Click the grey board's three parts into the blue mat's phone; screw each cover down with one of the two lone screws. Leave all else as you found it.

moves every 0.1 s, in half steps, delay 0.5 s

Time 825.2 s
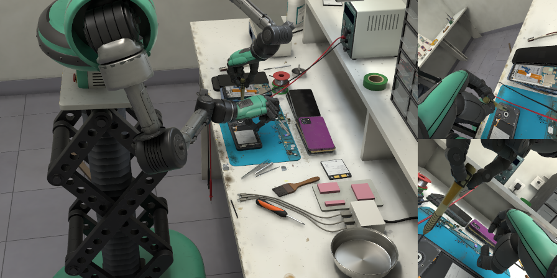C536 R541771649558579520575438526016t517525606i517568607m506544574r490541566l479539560e473725552 L523750667498600505586504449005t515464624i523445625m506442625r490457556l478458551e496682712

L496498504498392502500
L496496502498392502500
L496498502498392500500
L494498502498392500500
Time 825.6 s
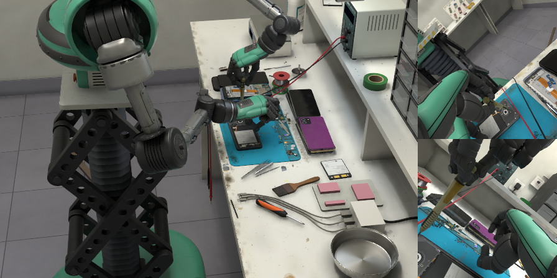C536 R541771649558579520575438526016t517525606i517568607m506544574r490541566l479539560e473725553 L523750668494600502599505513006t514464624i524445625m506441625r490458558l479459553e493679719

L494498500498392500500
L496498498498392500500e414474552
L496500498498400500500
L498500498498408498500
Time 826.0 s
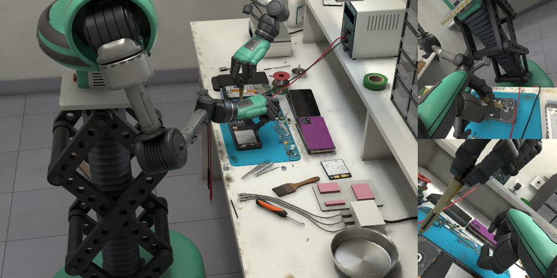C536 R541771649558579520575438526016t517525606i517568607m506544574r490541566l479539560e473726552 L523749668494600497560506580006t514464624i524445625m506441625r490458559l478459554e479680733

L498500496500418498500t501497500i499501500r500501501l501501501
L498496496498428498500
L496498496498434500500t501497499e464506508
L496500494498434500500m500502500e468526501
